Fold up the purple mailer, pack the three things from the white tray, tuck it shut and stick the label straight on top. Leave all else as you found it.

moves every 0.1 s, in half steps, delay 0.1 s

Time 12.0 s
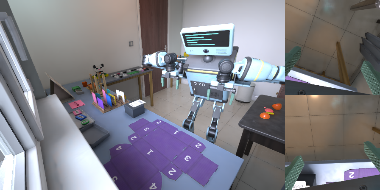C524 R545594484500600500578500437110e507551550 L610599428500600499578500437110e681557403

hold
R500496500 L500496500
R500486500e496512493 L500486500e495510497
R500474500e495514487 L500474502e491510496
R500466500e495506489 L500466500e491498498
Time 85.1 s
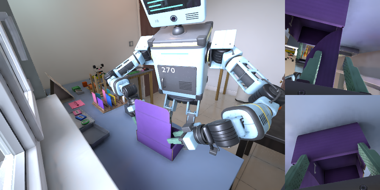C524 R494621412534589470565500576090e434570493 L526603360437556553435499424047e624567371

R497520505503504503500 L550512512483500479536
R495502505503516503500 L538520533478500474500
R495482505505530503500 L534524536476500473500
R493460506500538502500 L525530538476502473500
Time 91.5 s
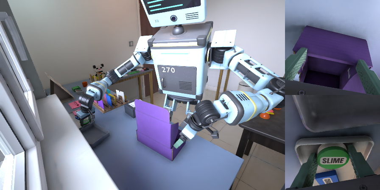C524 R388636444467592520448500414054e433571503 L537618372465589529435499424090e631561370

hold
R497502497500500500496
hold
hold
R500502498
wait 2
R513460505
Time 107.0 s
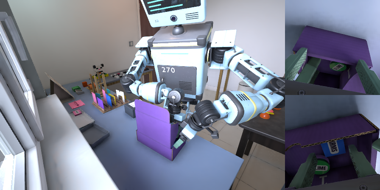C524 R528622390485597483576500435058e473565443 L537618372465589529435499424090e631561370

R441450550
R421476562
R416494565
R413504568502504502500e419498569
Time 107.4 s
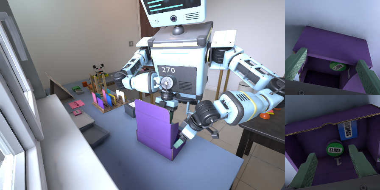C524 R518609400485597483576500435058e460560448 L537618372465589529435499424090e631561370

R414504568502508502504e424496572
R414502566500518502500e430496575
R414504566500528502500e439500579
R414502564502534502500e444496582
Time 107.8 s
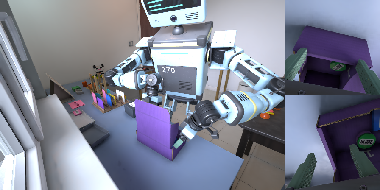C524 R500609415484597484571501430062e443560464 L537618372465589529435499424090e631561370

R415504561502534500500e449492585
R410504556502534502500e452488588
R404504549500532502500e458484591
R403504544500532502500e463480592
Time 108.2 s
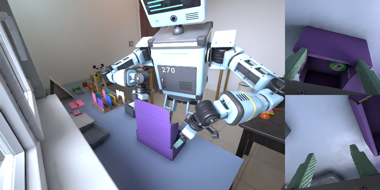C524 R481610429480597489552501414062e432558482 L537618372465589529435499424090e631561370

R401506542500534502500e470476588
R398504541500534502500
R398504539500532500500
R400504540500532500500
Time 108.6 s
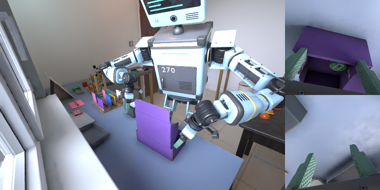C524 R460610439476597494529502404062e425553502 L537618372465589529435499424090e631561370

R400506540502532502500
R400506540502532502500
R400504538500534502500
R398504541500534502500e499470553
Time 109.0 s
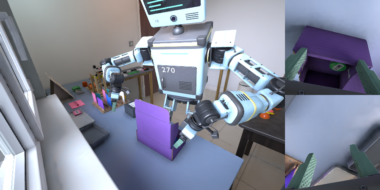C524 R439611448475597501506502400062e424548518 L537618372465589529435499424090e631561370

R398504541500532502500
R400504538500532502500
R400504538500532502500
R400506540500532502500
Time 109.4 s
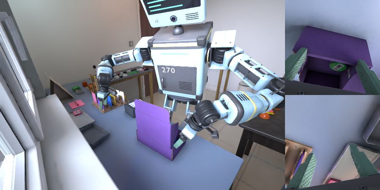C524 R417612458475596507481502402062e424543528 L537618372465589529435499424090e631561370

R400506540500534502500
R400504540498534502500
R400504538498532500500
R398504539500532502500
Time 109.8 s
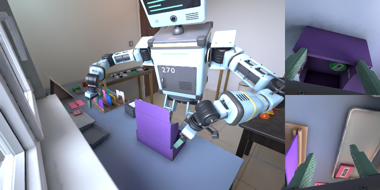C524 R396613467476596513458502409062e425541532 L537618372465589529435499424090e631561370

R400506540500532502500e497500486
R400510538500532502500e495502477
R402516531500532502500
R414540521500532502500
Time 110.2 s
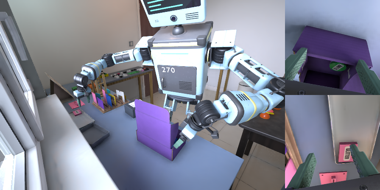C524 R375614476479596518437501422062e424541530 L537618372465589528435499424090e631561370

R428558506500530502500
R456550497500518502500
R485522495500506502500
R497504497
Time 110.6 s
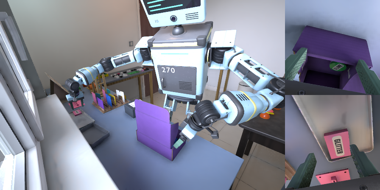C524 R360623480483596522423501437062e424548517 L537618372465589529435499424090e631561370

hold
R499506496
R492530492
R481558486
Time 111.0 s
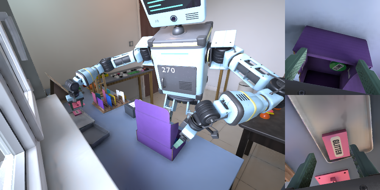C524 R360623480482596522422500437062e424548517 L537618372465589529435499424090e631561370

R482552485
R492522492
hold
hold
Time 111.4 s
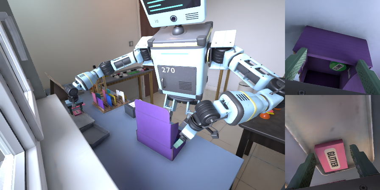C524 R357632478482596522423501437062e425553509 L537618372465589529435499424090e631561370

R500506500
R500510502
R497520503500502500500
R495526503
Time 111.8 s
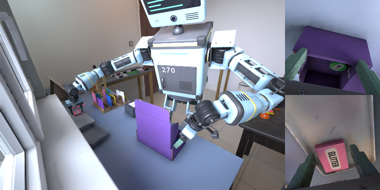C524 R357633479482596522423500437062e425553509 L537618372465589529435499424090e631561370

R496520501
R498508498
hold
R500502498500500500496
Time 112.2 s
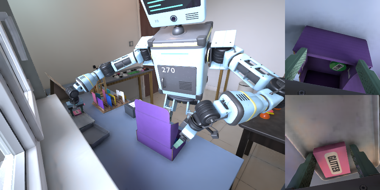C524 R357636479482596522422500437062e426555507 L537618372465589529435499424090e631561370

hold
R500500498502500500496
hold
R499502496500500500496
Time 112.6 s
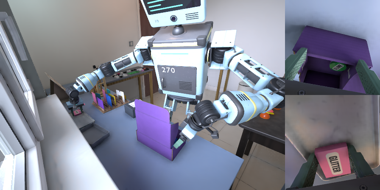C524 R357636480482596523422500437054e426555507 L537618372465589529435499424090e631561370

hold
R500502498500500500496
hold
hold
R511464504
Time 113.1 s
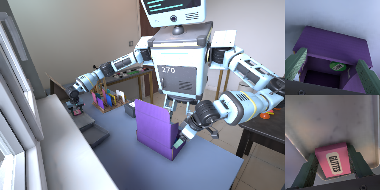C524 R357636479482596523422500437052e426555507 L537618372465589529435499424090e631561370

R525426513500498500500
R538406516500492500500e487438593
R553412507500484498500
R573436488502474498500
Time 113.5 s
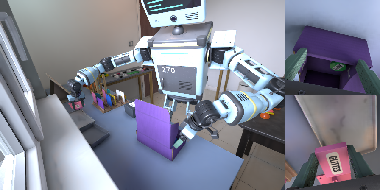C524 R363621482481596522425500434052e424547520 L537618372465589529435499424090e631561370

R590466472502466500500
R600488462502462500500
R601494457502462500500
R601496456500460500500
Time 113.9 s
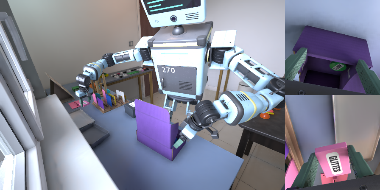C524 R382614476476596517443500418052e425541533 L537618372465589529435499424090e631561370

R601496457500460498500
R601498457502462498500
R599498456502462500500
R601498456500460500500e497504484
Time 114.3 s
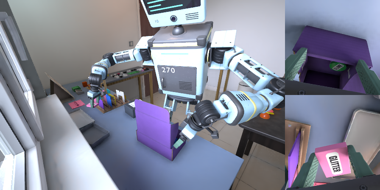C524 R403613467472596509469500405052e426540535 L537618372465589529435499424090e631561370

R599496458500460500500e495504479
R599496456500462500500
R599498458502462500500
R601498457502462500500
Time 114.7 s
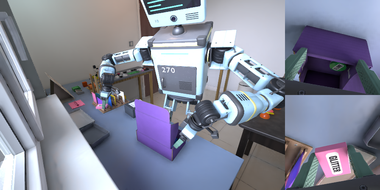C524 R425612458471596501498500400052e425542531 L537618372465589529435499424090e631561370

R599496456500460500500
R599498456500462500500
R599498456500462500500e500526433
R599498456502460500500
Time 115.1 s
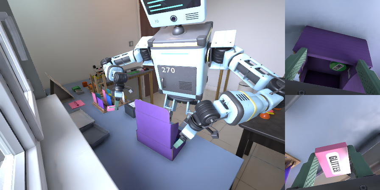C524 R446611449471596493526500403052e424548520 L537618372465589529435499424090e631561370

R599496456502460500500
R599498458500462498500
R599496458500462498500e520528412
R599498456500462500500e525524407
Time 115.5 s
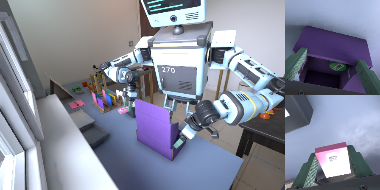C524 R468610440475596485553500415052e426555504 L537618372465589529435499424090e631561370

R598498454500462500500e532522403
R593496447500468500500
R589498440502476500500
R585498430500486500500
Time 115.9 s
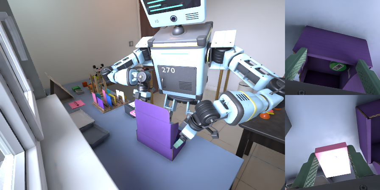C524 R488609429480596479573501431052e432560483 L537618372465589529435499424090e631561370

R580498425500494500500
R576504424e567508414
R574516427e570506425
R553548443e556520455
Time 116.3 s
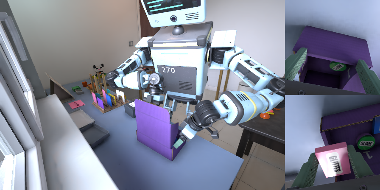C524 R506610414480596479575501434052e446563462 L537618372465589529435499424090e631561370

R529582465500500498500e534536488
R508606482e521544512
R500608490e514542519
R497584497
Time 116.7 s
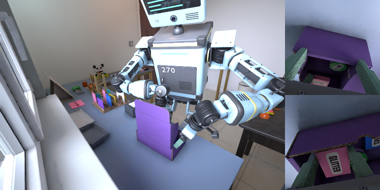C524 R512627407481596479575501434052e456570457 L537618372465589529435499424090e631561370

R498552500500500500510
R498522498500500500509
hold
hold
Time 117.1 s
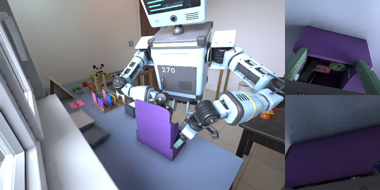C524 R512637407481596478576501435061e457574459 L537618372465589529435499424090e631561370

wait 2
R500476502
R503446503500498500500
R502430502500488500500
R502434502502474502500e481458486
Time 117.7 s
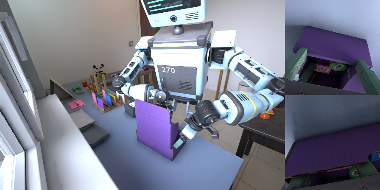C524 R512631408481596478576500435061e456573459 L537618372465589529435499424090e631561370

R502434500503466503500e478452484
R502434498503462503479e481454488
R503434493502462502500e481454490
R504434489504462501500
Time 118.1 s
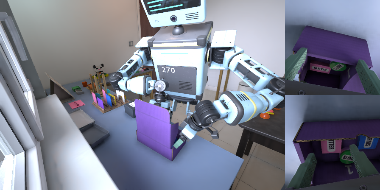C524 R513616408485596476589502454060e452564456 L537618372465589529435499424090e631561370

R504436483504460501500
R503438477502462502500
R502438473502462502500
R504438471504462501500
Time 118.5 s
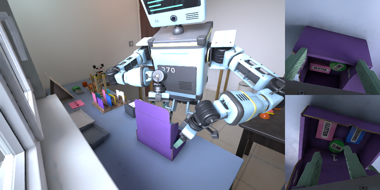C524 R513602405491596474598504481040e450554454 L537618372465589529435499424090e631561370

R502438471504460501500
R500440471502460502500
R494440471502462502500e494452493
R489440470502462502500
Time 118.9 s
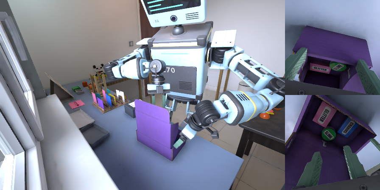C524 R514588400498597475599505510040e449545451 L537618372465589529435499424090e631561370

R483440469502462502500
R481442469502462502500
R477444470502460502500
R475446469502460502500
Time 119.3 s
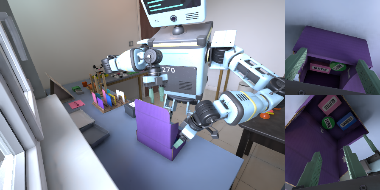C524 R511575394504597477592506538040e448536450 L537618372465589529435499424090e631561370

R470452464503462503500
R466466456503462503500
R460486449502460502500
R460508449502464502500
